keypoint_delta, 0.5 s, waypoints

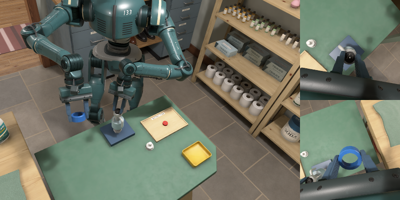R -193 745 597, 10 89 -44, -89 -12 -44, 52. L -52 855 746, -14 92 -36, -93 0 36, 26. Base. Camera 1038, 8 72 69, 99 -11 0

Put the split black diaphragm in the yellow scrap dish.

R500500500492498495509500504 L513480496506499497498499502 B500500500
